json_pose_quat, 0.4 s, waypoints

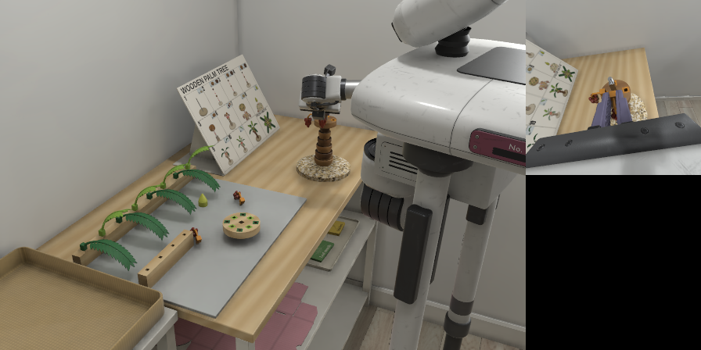R 665 -382 210, 36 -75 -56, -91 -42 -1, 11. Base. Camera -159 865 774, 57 -68 -46, -76 -64 -1
{"arm": {"position": [0.665, -0.382, 0.210], "rotation": [0.247, 0.744, -0.477, 0.398], "gripper": 0.011}, "base": [0.000, 0.000, 0.000]}

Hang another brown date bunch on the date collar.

{"arm": {"position": [0.665, -0.382, 0.196], "rotation": [0.251, 0.744, -0.475, 0.398], "gripper": 0.000}}
